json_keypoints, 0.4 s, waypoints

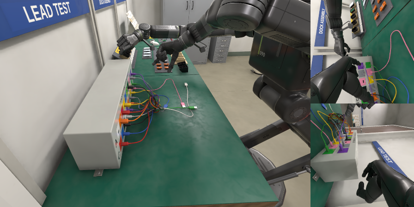R 736 -249 163, 78 27 -57, -4 93 38, 6, tips 17 32 106, 18 62 108, 6 43 74, -10 40 66, -21 39 59. L 519 -106 144, 55 38 -74, -57 82 0, 71, tips 15 12 123, 15 -105 124, 6 -43 74, -10 -40 66, -21 -39 60. Base. Camera 572 622 431, -2 -83 -56, -100 4 -2
{"right": {"points": [642.6, -280.9, 231.1, 736.4, -261.0, 157.8, 735.3, -236.7, 167.6], "thumb": [17.2, 31.5, 106.4], "index": [17.8, 62.3, 107.8], "middle": [6.0, 43.3, 73.9], "ring": [-9.6, 40.2, 66.2], "little": [-21.4, 38.7, 59.3]}, "left": {"points": [452.9, -151.7, 232.7, 493.5, -68.2, 144.1, 545.0, -143.3, 143.8], "thumb": [14.8, 11.7, 123.1], "index": [15.2, -105.4, 123.7], "middle": [6.4, -43.3, 74.4], "ring": [-9.9, -40.1, 66.1], "little": [-21.0, -39.5, 59.6]}, "base": [0.0, 0.0, 0.000]}

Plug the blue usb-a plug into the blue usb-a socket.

{"right": {"points": [642.7, -280.9, 231.0, 736.5, -261.0, 157.7, 735.4, -236.8, 167.5], "thumb": [17.4, 30.9, 106.5], "index": [17.9, 62.5, 107.5], "middle": [5.7, 43.3, 73.5], "ring": [-9.6, 40.3, 66.3], "little": [-20.9, 38.8, 58.9]}, "left": {"points": [459.1, -127.7, 214.5, 491.3, -50.0, 122.9, 537.3, -96.3, 123.1], "thumb": [14.9, -5.5, 121.3], "index": [15.3, -84.8, 117.1], "middle": [6.4, -43.3, 73.6], "ring": [-9.9, -40.0, 65.6], "little": [-20.7, -39.5, 59.5]}, "base": [0.1, 0.0, 0.000]}
